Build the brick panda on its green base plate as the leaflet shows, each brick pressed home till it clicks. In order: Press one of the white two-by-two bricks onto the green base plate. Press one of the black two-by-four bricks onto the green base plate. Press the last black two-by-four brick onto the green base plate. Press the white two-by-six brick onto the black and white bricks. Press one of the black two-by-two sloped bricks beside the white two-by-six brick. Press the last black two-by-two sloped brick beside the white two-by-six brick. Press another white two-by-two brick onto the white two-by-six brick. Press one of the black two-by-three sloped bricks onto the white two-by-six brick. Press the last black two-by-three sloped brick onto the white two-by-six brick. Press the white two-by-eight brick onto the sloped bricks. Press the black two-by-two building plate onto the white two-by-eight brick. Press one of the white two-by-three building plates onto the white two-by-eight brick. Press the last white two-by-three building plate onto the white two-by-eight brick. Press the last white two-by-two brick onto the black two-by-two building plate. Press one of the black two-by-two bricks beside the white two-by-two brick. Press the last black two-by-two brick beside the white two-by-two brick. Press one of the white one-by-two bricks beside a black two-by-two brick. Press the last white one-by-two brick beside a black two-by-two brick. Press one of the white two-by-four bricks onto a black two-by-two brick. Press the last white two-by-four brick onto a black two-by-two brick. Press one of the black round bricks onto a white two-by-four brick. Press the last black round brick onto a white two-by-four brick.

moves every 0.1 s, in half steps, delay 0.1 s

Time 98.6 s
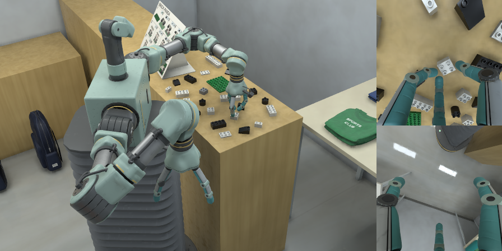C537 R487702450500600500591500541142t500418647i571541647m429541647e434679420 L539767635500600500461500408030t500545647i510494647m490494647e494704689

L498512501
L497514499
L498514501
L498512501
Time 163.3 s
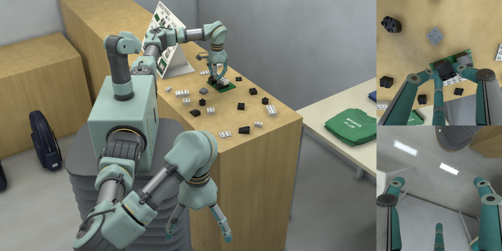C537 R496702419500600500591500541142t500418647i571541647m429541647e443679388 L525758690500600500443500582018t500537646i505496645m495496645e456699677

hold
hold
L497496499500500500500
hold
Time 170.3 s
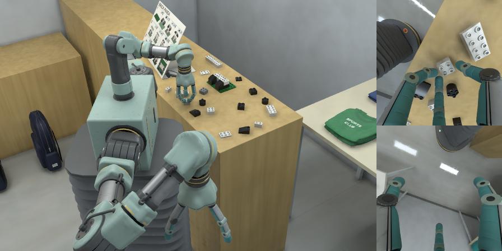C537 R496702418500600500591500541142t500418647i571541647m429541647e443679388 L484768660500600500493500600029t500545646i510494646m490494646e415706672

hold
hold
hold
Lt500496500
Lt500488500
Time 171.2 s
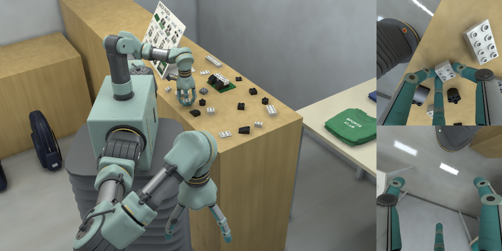C537 R496702419500600500591500541142t500418647i571541647m429541647e443679388 L484772660500600500493500600025t500537647i510493647m490492647e415706672

Lt500478491i473518477m527518477
L498494501500502500500t500476491i477515480m524515479
L505470509500508500500t500475491i476515481m524515480
L515444519500518500500e513482507
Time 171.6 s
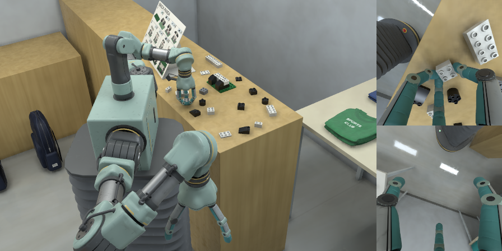C537 R496702419500600500591500541142t500418647i571541647m429541647e443679388 L484772660500600500494500600018t500537646i505496644m495496644e415706672

L539436542500534500500e533476514
L561446565500550500500i476515480e561476519
L579462582500562500500
L586472590500566500500
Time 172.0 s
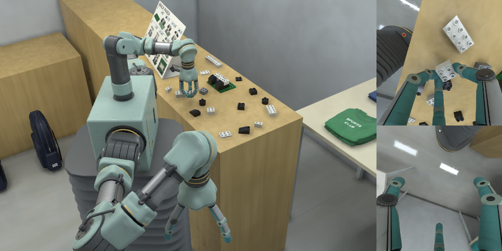C537 R495702418500600500591500541142t500418647i571541647m429541647e443679389 L491762667500600500515500599018t500537646i505496644m495496645e423702675

L587478591500570500500
L585478592502570499500
L584478591502572499500
L583478589502570499500
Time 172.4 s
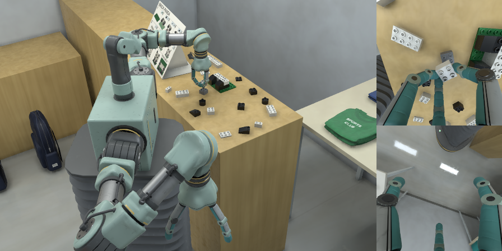C537 R496702419500600500591500541142t500418647i571541647m429541647e443679388 L506759683500600499553501585018t500537646i505496644m495496645e438698677

L578482583502564499500
L570488573502556499500
L553500558502544499500
L537510541502534499500
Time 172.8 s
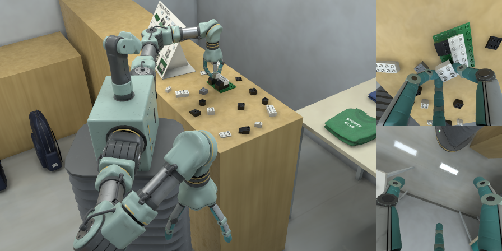C537 R496702419500600500591500541142t500418647i571541647m429541647e443679388 L518756696500600499578501563018t500537646i505496644m495496645e451698677

L519510522
L508506510
L499498503502502499500
L497498499
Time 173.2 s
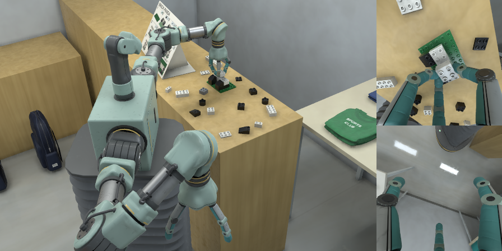C537 R496702419500600500591500541142t500418647i571541647m429541647e443679388 L524758701500600499586501551018t500537646i505496644m495496645e458699677

L499496498502500499500
hold
hold
L498500496504500498500
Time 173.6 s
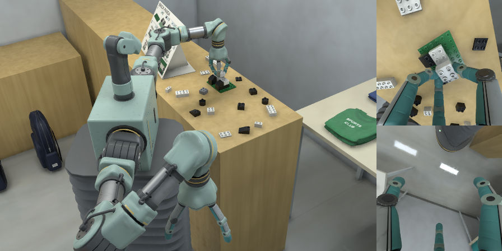C537 R496702419500600500591500541142t500418647i571541647m429541647e443679388 L524758702500600500586500551018t500537646i505496644m495496645e458699677

L497504495
L495506496504500498500
L496506497
L497506499
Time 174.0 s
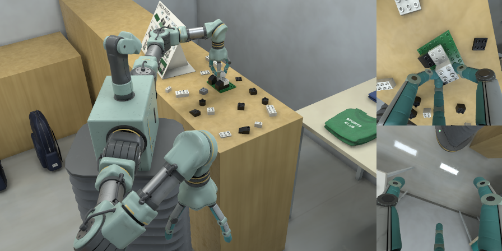C537 R496702419500600500591500541142t500418647i571541647m429541647e443679388 L524759701501600501586499551018t500537646i505496644m495496645e457699677

L497506499
hold
L497500499
hold
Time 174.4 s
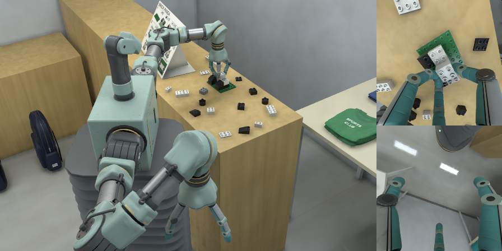C537 R496702419500600500591500541142t500418647i571541647m429541647e443679388 L524760701501600502586498551018t500537646i505496644m495496645e456699677

hold
L497506499
L497512499499500503500
L496518502
L496522502497500504500
L496518502497500504500
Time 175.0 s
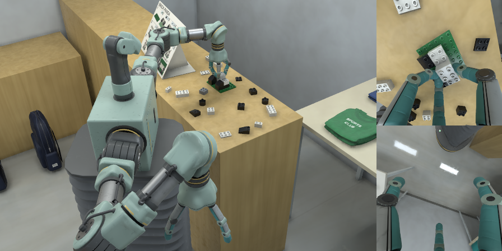C537 R495702418500600500591500541142t500418647i571541647m429541647e443679388 L524761701501600502586498551018t500537646i505496644m495496645e457699677

hold
L496508500500500500500
L495500498
L495498498502500499500
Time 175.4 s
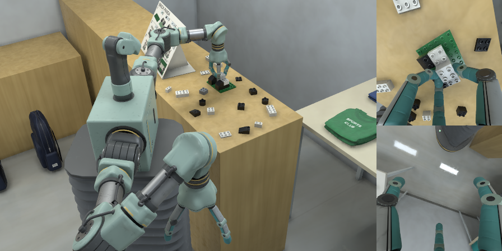C537 R495703418500600501591500541142t500418647i571541647m429541647e443679388 L524762701501600502586498551018t500537646i505496644m495496644e457699677

L495498498500500500500
hold
L496500497
L496500497
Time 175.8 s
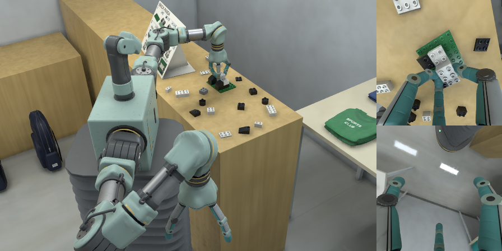C537 R496702419500600500591500541142t500418647i571541647m429541647e443679388 L523761701502600502586497551018t500537646i505496644m495496645e456699677

hold
Lt500509500i505499502m495498502
Lt500514499
Lt500517499
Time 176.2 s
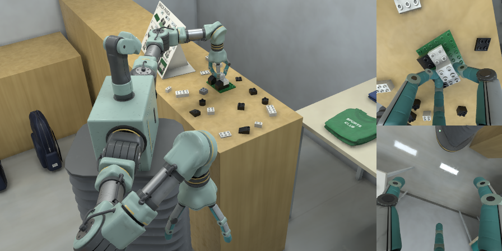C537 R496702419500600500591500541142t500418647i571541647m429541647e443679388 L523761701502600502586498551022t500541646i506496645m493496645e456699677

Lt500509500i503499501m498499501
Lt500497501
Lt500492501
Lt500492500
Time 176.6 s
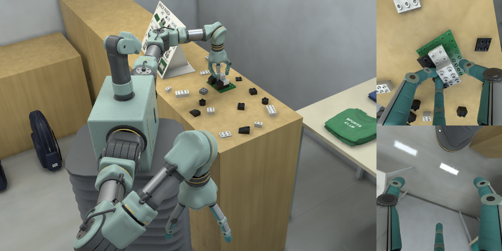C537 R496702419500600500591500541142t500418647i571541647m429541647e443679388 L523762701501600502586498551033t500550646i510494646m490494646e456699677

Lt500496500
hold
Lt500500501
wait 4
L498496496
hold
hold
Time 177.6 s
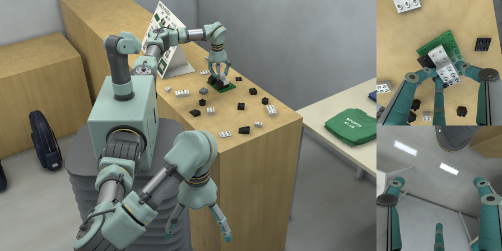C537 R496702419500600500591500541142t500418647i571541647m429541647e443679388 L523762701501600502586498551029t500545647i510494646m490494646e456699677

hold
L497464495500498500500
L500436484500496500500
L509430450500490500500
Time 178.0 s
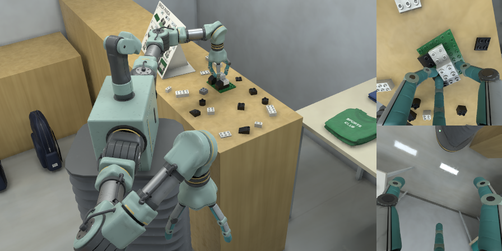C537 R496702419500600500591500541142t500418647i571541647m429541647e443679388 L523759700501600502586498551029t500545647i510494646m490494646e456699677

L517452411500482500500
L526480381498476501500
L529498370498472501500
L529508367498470501500
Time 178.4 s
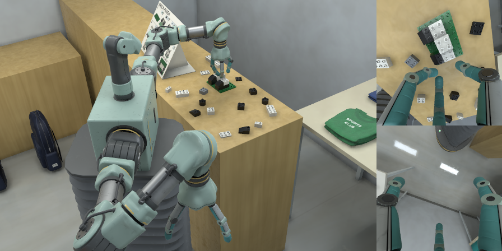C537 R496702419500600500591500541142t500418647i571541647m429541647e443679388 L527752686501600502580498560029t500545647i510494646m490494646e456698677

L529510367498468501500
L529512367498468501500e548502492
Re503498501 L529512370497468499500e558500489
L529510370497468499500
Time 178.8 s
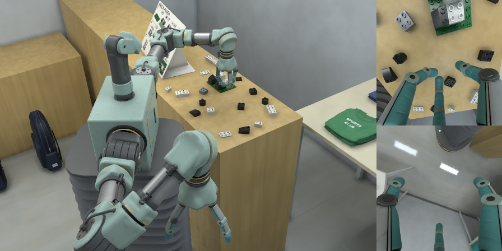C537 R496702419500600500591500541142t500418647i571541647m429541647e443679388 L532754663500600502568498574029t500545647i510494646m490494646e462699676

L529510370497468499500
L528510368498468501500
L528512368498468501500
L529512370498468501500
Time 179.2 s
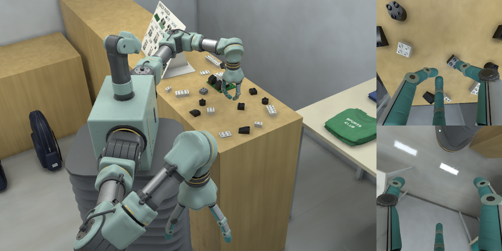C537 R496702419500600500591500541142t500418647i571541647m429541647e443679388 L538757638500600501551499586029t500545647i510494646m490494646e477700672

L529512370497468499500
L530510369497468499500e596516451
L529512370497470499500e597516444
L527512380497472499500
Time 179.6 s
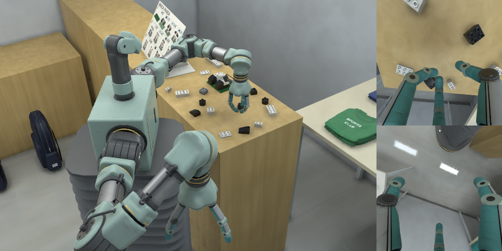C537 R496702419500600500591500541142t500418647i571541647m429541647e443679388 L543759619500600501536499593029t500545647i510494646m490494646e488702667

L523516393499474498500
L517522420499480498500
L510526444500484500500
L504520470
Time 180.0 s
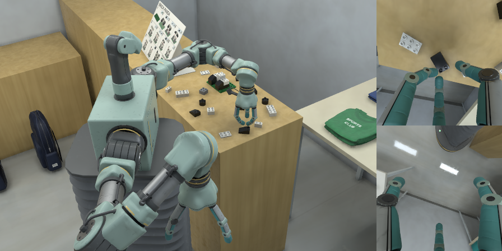C537 R496702418500600500591500541142t500418647i571541647m429541647e443679388 L547762601500600501522499598029t500545647i510494646m490494646e503706657

hold
hold
hold
hold
hold
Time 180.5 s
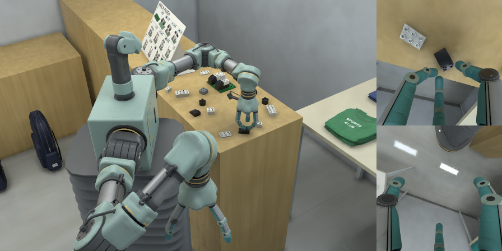C537 R496702418500600500591500541142t500418647i571541647m429541647e443679388 L547764599500600500519500598029t500545647i510494646m490494646e505708655

hold
L497498504
hold
L497498504
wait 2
L499514503
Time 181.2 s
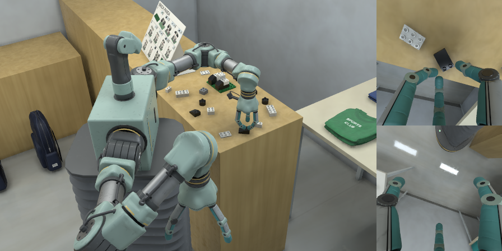C537 R496702418500600500591500541142t500418647i571541647m429541647e443679388 L547764599500600500519500598029t500545647i510494646m490494646e505708655

L499528503
L497538504
L496534502
L498522501
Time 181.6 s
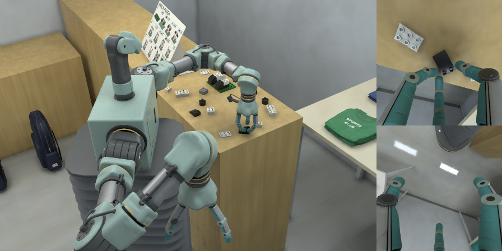C537 R496702418500600500591500541142t500418647i571541647m429541647e443679388 L547769599500600500519500598029t500545647i510494646m490494646e505710655

L498510501499500498500
hold
hold
hold
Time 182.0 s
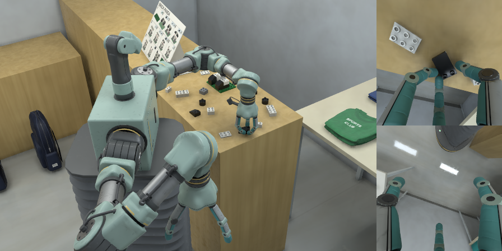C537 R496702418500600500591500541142t500418647i571541647m429541647e443679388 L547771599500600500519500598029t500545647i510494646m490494646e504712655

Lt500492500
Lt500488500
Lt500488500
Lt500497499i495503497m505504497
Lt500489496i484511489m516511489
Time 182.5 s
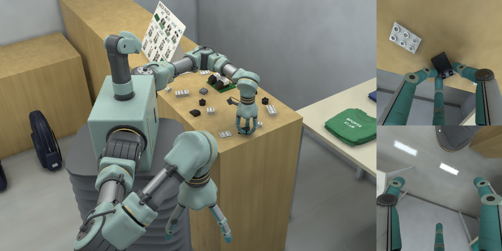C537 R496702418500600500591500541142t500418647i571541647m429541647e443679388 L547771599500600500519500598025t500537647i510493647m490493647e504712655

Lt500480492i475516480m525517480
Lt500475491i477516481m523515481
L496492502i476515481m524515481
L492468514500504500500
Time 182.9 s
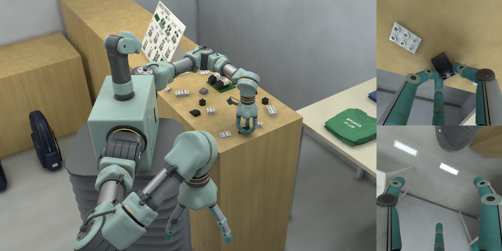C537 R496702418500600500591500541142t500418647i571541647m429541647e443679388 L547771599500600500519500598018t500537646i506495644m495496644e504712655

L483442532500508500500
L468436566500516500500
L452450595500522500500
L440468620500526500500
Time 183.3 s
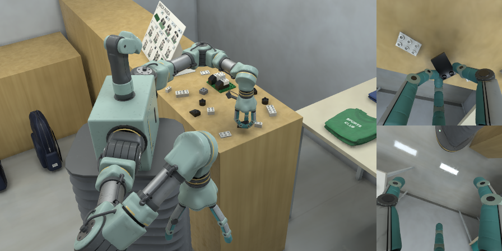C537 R496702418500600500591500541142t500418647i571541647m429541647e443679388 L545764604500600500523500597018t500537646i505495644m495495644e501707659

L437478626500528500500
L439482630500530500500
L441482629501530502500
L446482630501530502500
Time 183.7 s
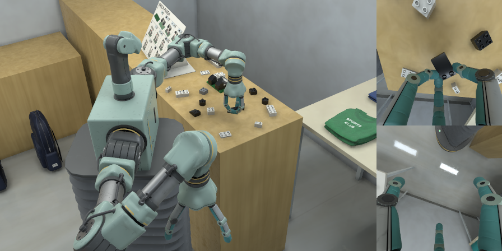C537 R495702419500600500591500541142t500418647i571541647m429541647e443679388 L535760624501600500539500592018t500537646i505495644m495495645e482702670

L449482631501530502500
L454482633500530500500
L461482636500530500500
L468482636502532499500
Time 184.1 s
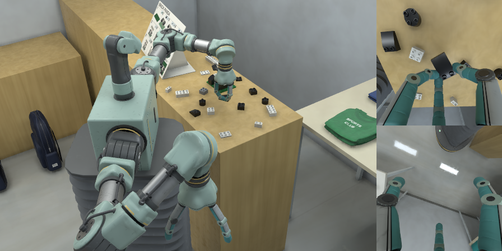C537 R496702419500600500591500541142t500418647i571541647m429541647e443679388 L527757647500600500554500584018t500537646i505495644m495495645e463699676

L473482638502532499500
L478482638502532499500
L483482639501530502500
L488482639503530501500
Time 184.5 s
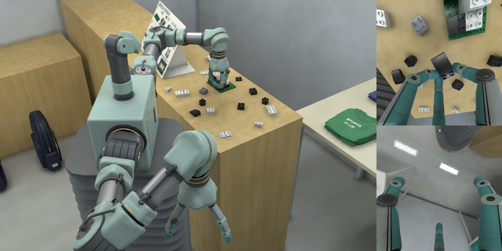C537 R496702419500600500591500541142t500418647i571541647m429541647e443679388 L522754670500600499569500573018t500537646i505495644m495495645e452697677

L490484638503530501500
L489486629502528499500
L490490618502526499500
L491502592502520499500
